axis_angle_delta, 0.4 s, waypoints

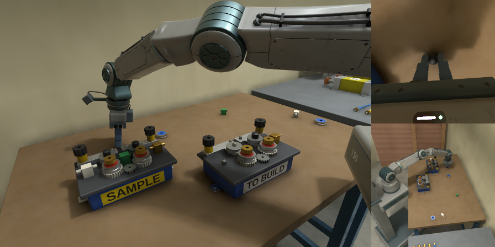R 798 -72 21, 13 11 -99, 61 -79 0, 17. Base. Camera 345 397 359, 36 -83 -42, -92 -38 -5

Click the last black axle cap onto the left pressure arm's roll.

position: -10.8 0.4 12.0; rotation: -0.52 -0.49 0.70 0.1; gripper: 0.0
base: 0.0 0.0 0.0
